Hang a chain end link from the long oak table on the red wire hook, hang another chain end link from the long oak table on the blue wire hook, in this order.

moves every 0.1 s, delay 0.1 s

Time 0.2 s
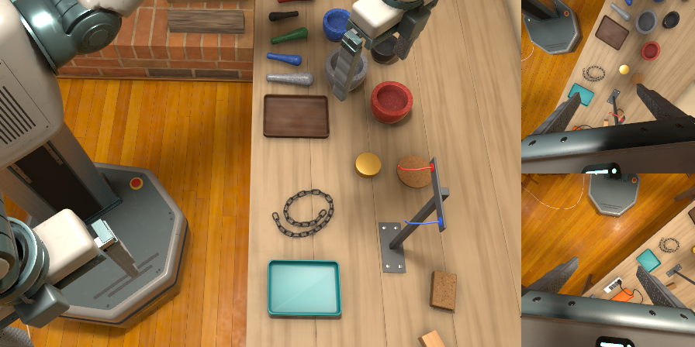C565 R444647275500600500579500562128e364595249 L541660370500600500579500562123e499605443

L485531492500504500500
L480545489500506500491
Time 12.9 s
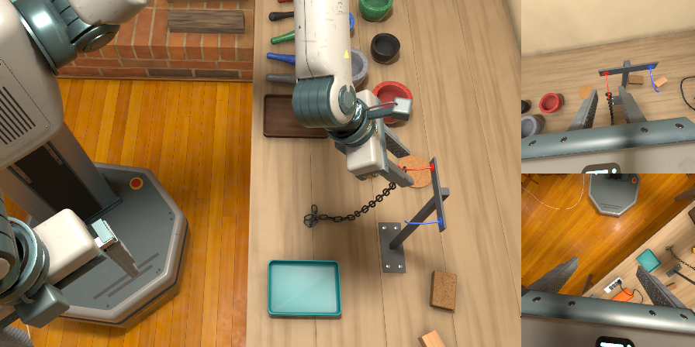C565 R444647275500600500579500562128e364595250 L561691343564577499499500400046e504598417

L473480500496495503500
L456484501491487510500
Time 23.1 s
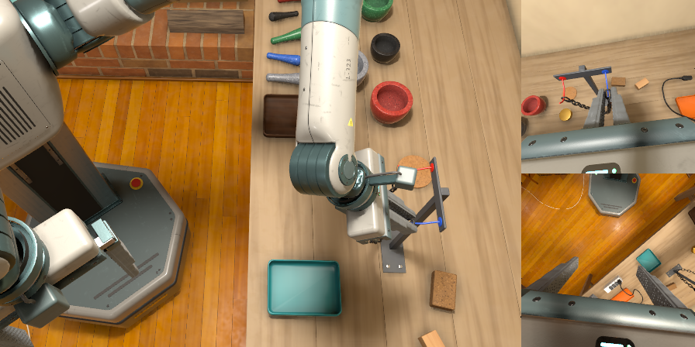C565 R444647275500600500579500562128e364595250 L560692317564577500499500400014e511606396

hold
hold
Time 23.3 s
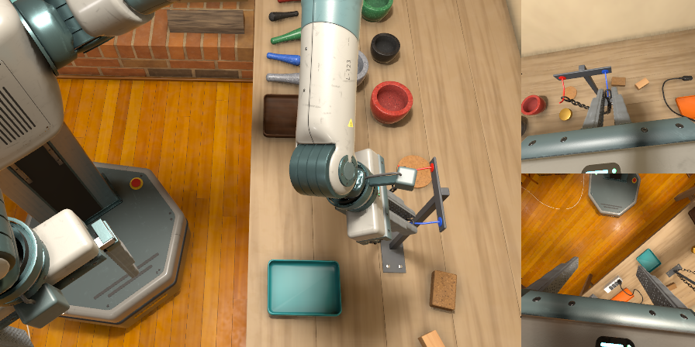C565 R444647275500600500579500562128e364595250 L560692317564577500499500400031e511606396

hold
hold
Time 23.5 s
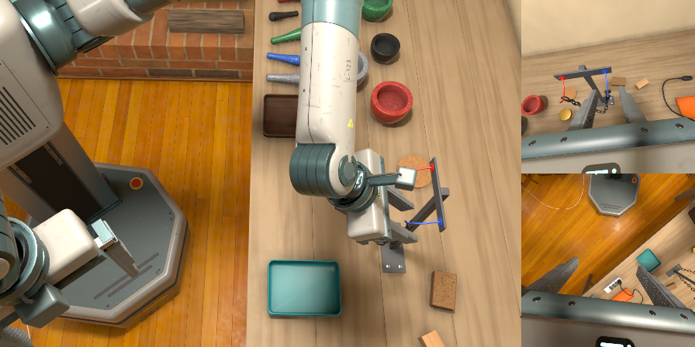C565 R444647275500600500579500562128e364595250 L560692317564577500499500400046e511606396

L495493501
L488483501
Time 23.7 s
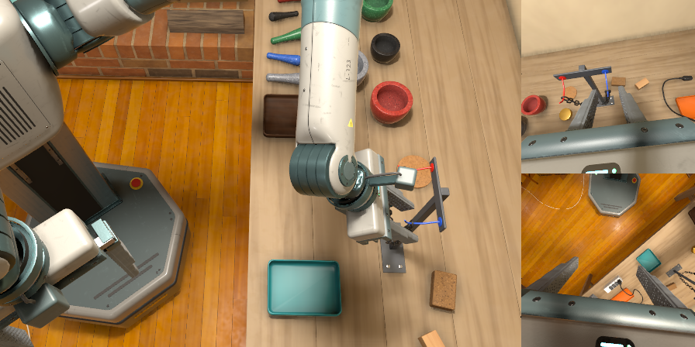C565 R444647275500600500579500562128e364595250 L560692317564577500499500400046e511606396

L478470501500499501517
L466459500500499504500e488481506
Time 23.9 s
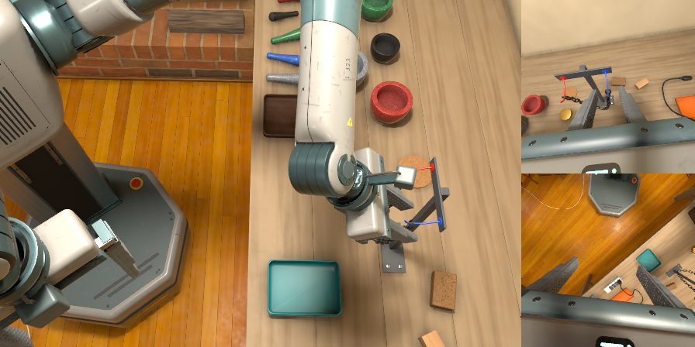C565 R444647275500600500579500562128e364595250 L559691317564577500499500400046e511605397

L457452501500499507521e486478508
L452449501500500509500
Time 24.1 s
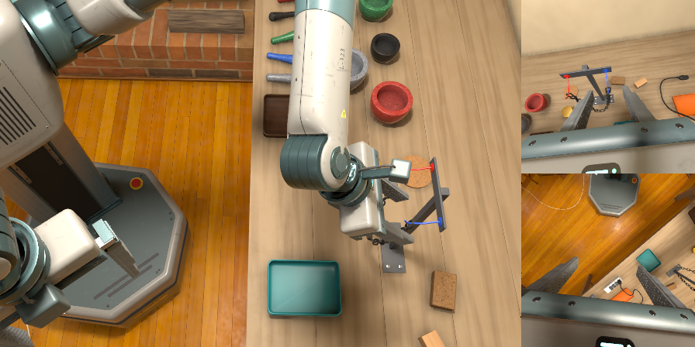C565 R444647275500600500579500562128e364595250 L555685317563577500500500400063e509602397

L455453501500500509509
L463462501500500508500e490486505
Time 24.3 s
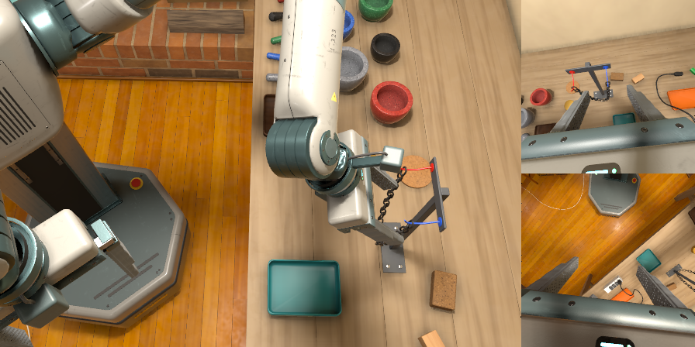C565 R444647275500600500579500562128e364595250 L548677317560580500500500400081e506599400

L473474501500500506500e496495502
L485485500e500501500
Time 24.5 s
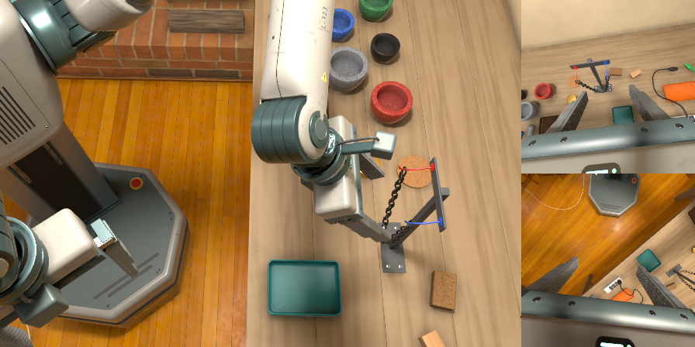C565 R444647275500600500579500562128e364595250 L541671318556583500500500400090e504595401

hold
hold
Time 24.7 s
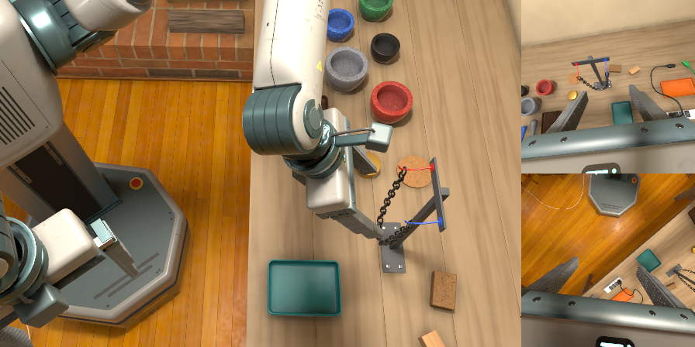C565 R444647275500600500579500562128e364595250 L538668317554584499500500400090e504595402

hold
hold
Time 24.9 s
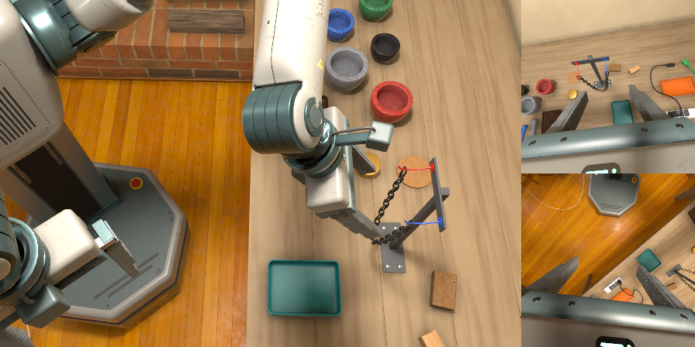C565 R444647275500600500579500562128e364595250 L538667317554584500500500400090e504595402

hold
hold
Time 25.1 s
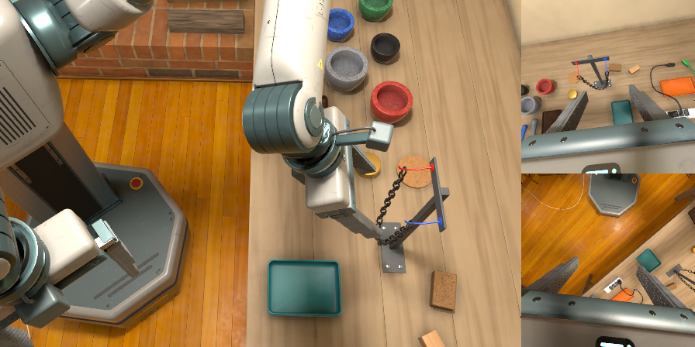C565 R444647275500600500579500562128e364595250 L538667317553585500500500400090e504595402

hold
hold
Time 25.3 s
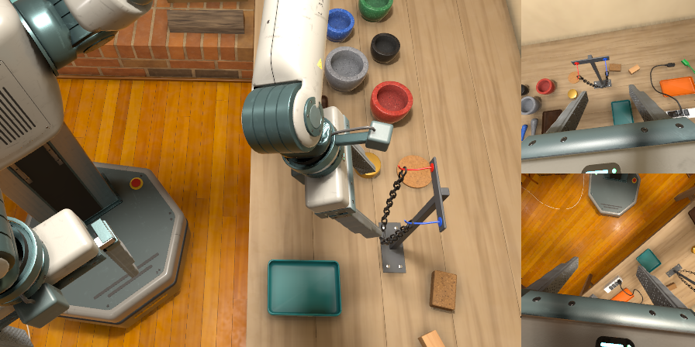C565 R444647275500600500579500562128e364595250 L538667317553584500500500400090e504595402

hold
hold
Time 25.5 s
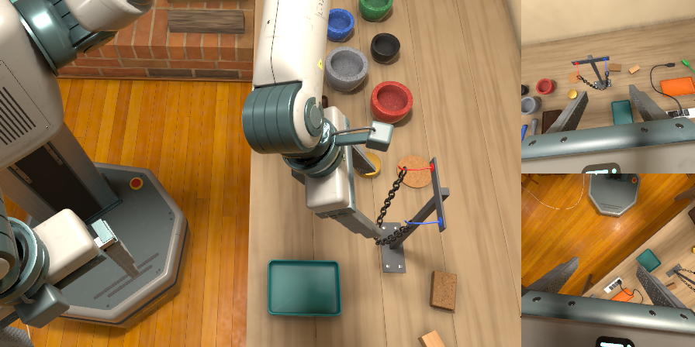C565 R444647275500600500579500562128e364595250 L538667317553584500500500400090e504595402

hold
hold
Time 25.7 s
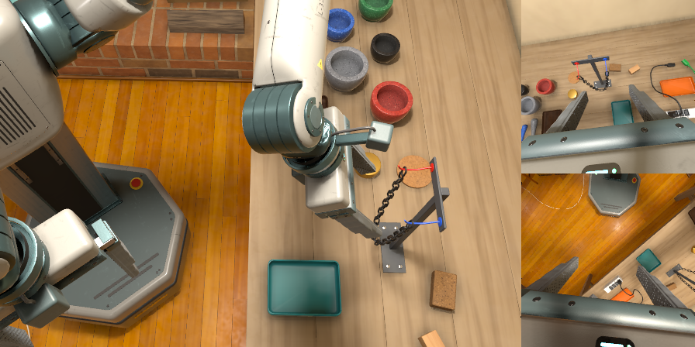C565 R444647275500600500579500562128e364595250 L538667317553584500500500400090e504595402

hold
hold
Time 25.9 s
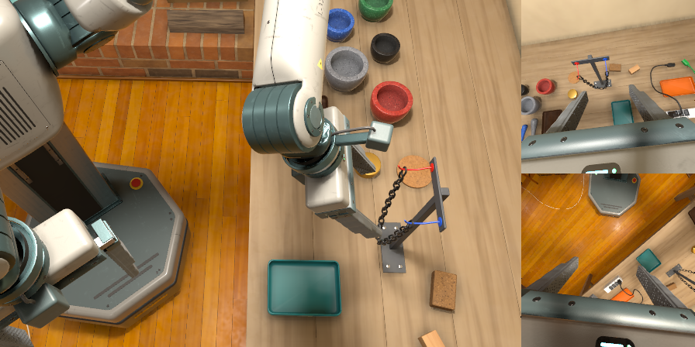C565 R444647275500600500579500562128e364595250 L538667317554584500500500400090e504595402

hold
hold
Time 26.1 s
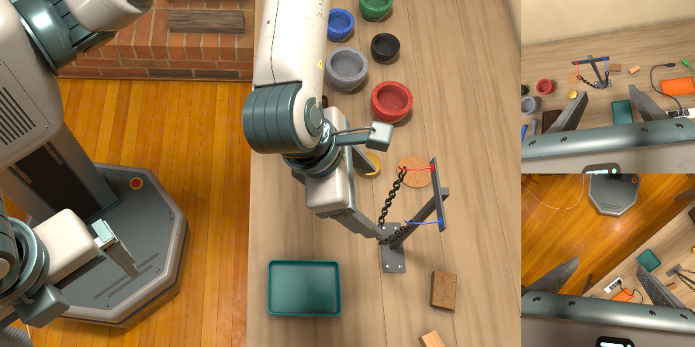C565 R444647275500600500579500562128e364595250 L538667317554584500500500400090e504595402

hold
hold
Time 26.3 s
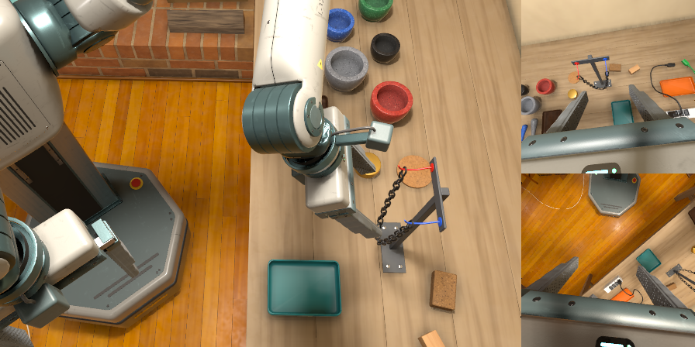C565 R444647275500600500579500562128e364595250 L538667317554584500500500400090e504595402

hold
hold
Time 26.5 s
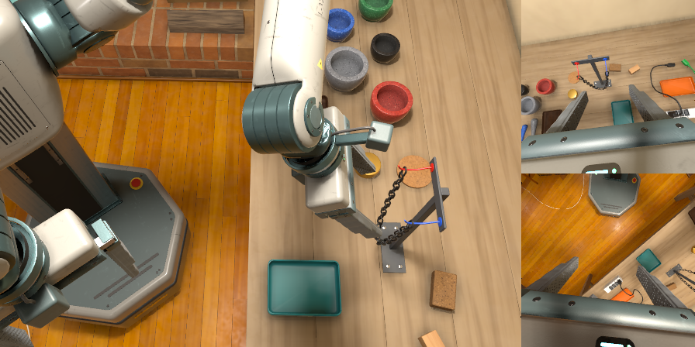C565 R444647275500600500579500562128e364595250 L538667317554584500500500400090e504595402

hold
hold
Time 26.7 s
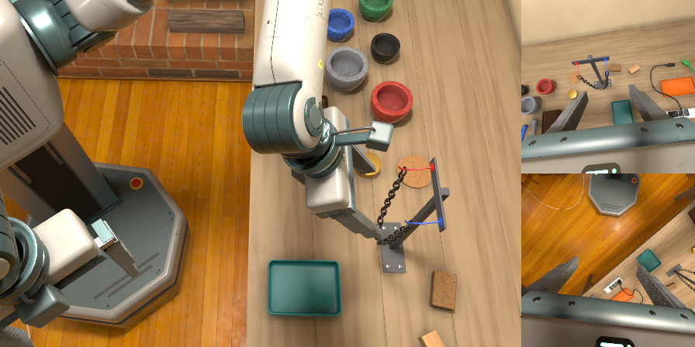C565 R444647275500600500579500562128e364595250 L538667317554584500500500400090e504595402

hold
hold
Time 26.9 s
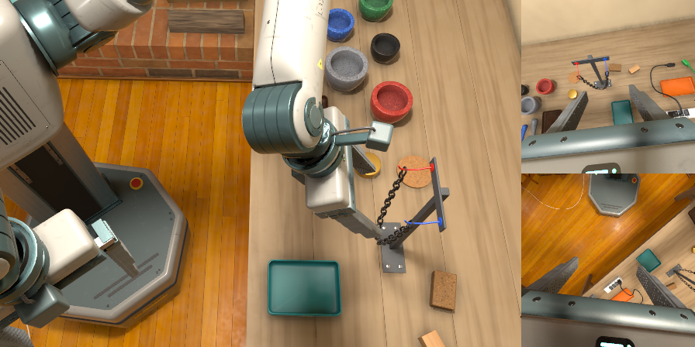C565 R444647275500600500579500562128e364595250 L538667317554584500500500400090e504595402

done
